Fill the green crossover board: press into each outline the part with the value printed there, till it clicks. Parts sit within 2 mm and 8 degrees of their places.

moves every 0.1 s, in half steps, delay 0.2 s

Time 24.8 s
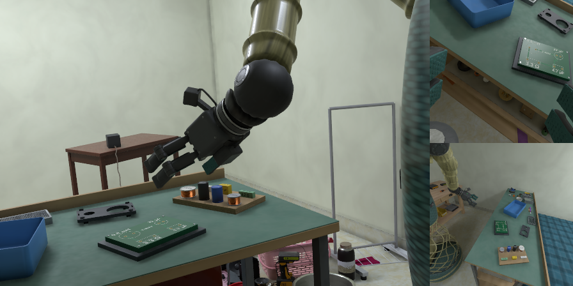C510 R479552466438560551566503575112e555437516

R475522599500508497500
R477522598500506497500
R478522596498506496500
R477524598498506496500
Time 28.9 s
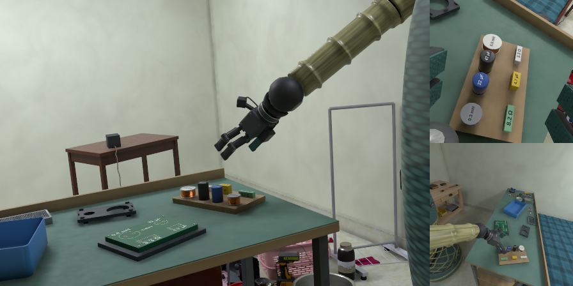C510 R508567586442565550566500576112e642463557

hold
R492506521500500500460
R482514547502500501460
R474524568500500500460
R469532577500500500460
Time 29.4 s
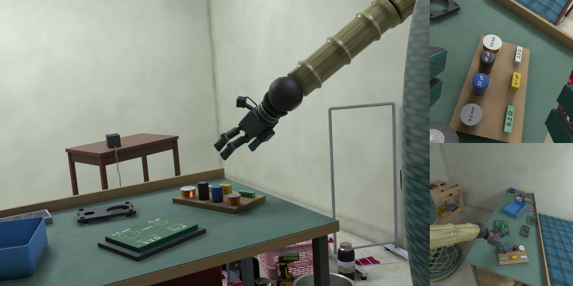C510 R507568589442564550566500575109e640465558

R472544574501500498468
R476560565
R483574542
R494584521e484570528
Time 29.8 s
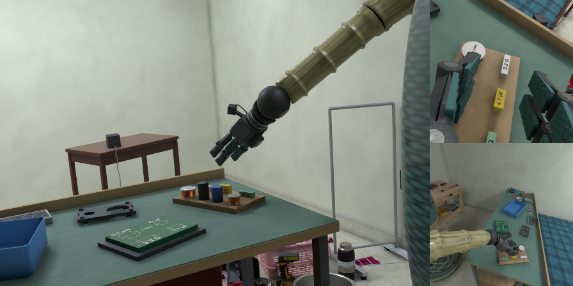C510 R501576605443565550566500575044e630470562

R501570506e494558521
R501550498e496544515
R502532497e498528509
R500518497e501518506
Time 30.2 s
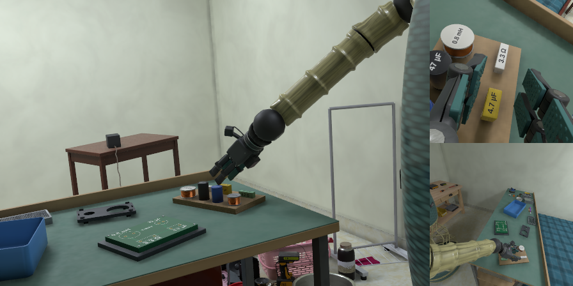C510 R499592609443565550566500575044e627482566

Re500510503
R500502500
hold
hold
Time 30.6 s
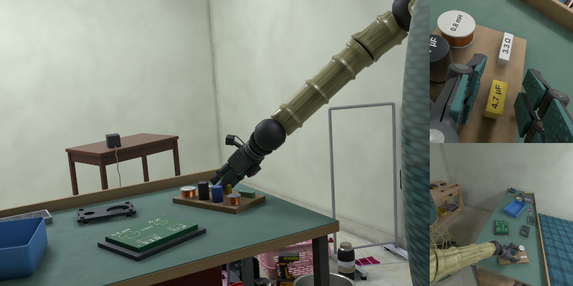C510 R499596609443565550566500575044e627484567

R500498497500500500460
R500498497500500500460
R500500497500500500462
hold
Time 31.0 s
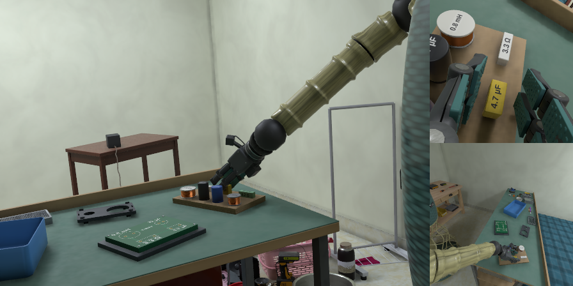C510 R499596609443565550566500575028e627484567

R498498499
R498490499
R500478500
R500460497500504500500
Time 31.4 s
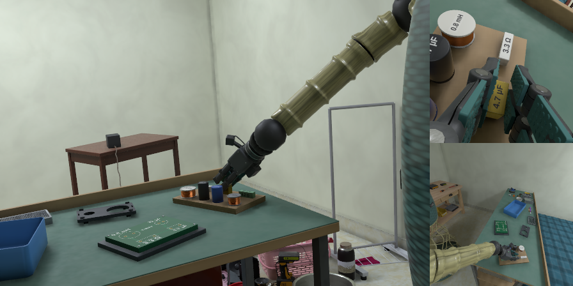C510 R499596609443565550566500575017e627484567

R498442493500512500500e494456485
R492430481500524500500e477444480
R484426465500532500500e461440478
R476438449501536498500e441446478
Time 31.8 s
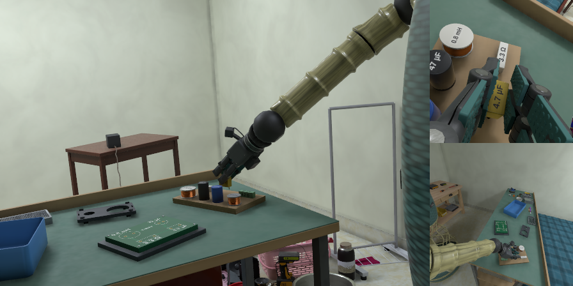C510 R499586608445564553570500571017e626476564

R470458437501538498500e424456481
R468476433500538500500e412468481
R468488433500538500500
R469496432500538500500
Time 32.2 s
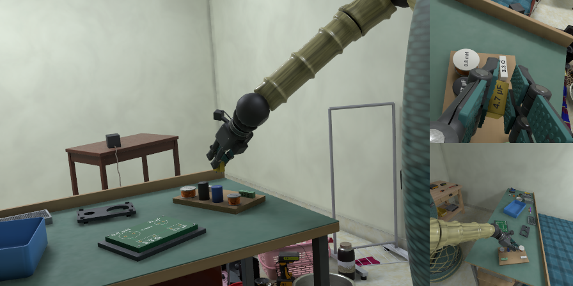C510 R494575597461564566586500551017e612466560

R469496432501538498500
R468500433501538498500
R469500434500536500500
R471500436500536500500
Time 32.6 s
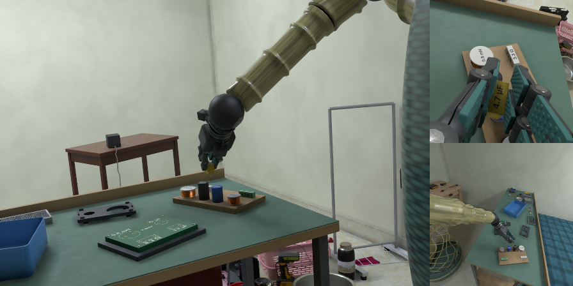C510 R488574583481564574597500525017e591463554

R471498438500538500500
R471500436500538500500
R471500436500536500500
R471500436500536500500
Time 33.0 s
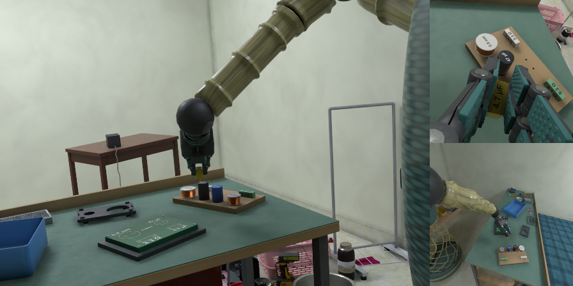C510 R482574570502564577600500498017e572463548

R471500436500536500500
R471500436500536500500
R469502434500536500500
R470506430500536500500
